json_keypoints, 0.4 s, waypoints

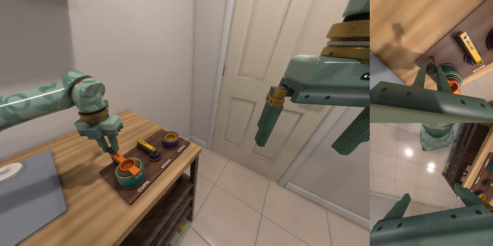R 383 -150 278, 0 0 -100, 0 100 0, 110. L 473 317 101, -1 0 -100, 17 -99 0, 24. Base. Camera 206 14 413, 82 13 -55, 15 -99 0
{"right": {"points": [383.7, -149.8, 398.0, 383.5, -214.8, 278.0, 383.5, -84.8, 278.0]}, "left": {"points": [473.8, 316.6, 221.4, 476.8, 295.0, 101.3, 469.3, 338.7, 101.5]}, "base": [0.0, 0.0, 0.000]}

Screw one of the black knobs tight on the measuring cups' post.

{"left": {"points": [472.9, 317.3, 219.7, 465.8, 309.3, 99.8, 479.3, 324.3, 99.7]}, "base": [0.0, -0.1, 0.000]}
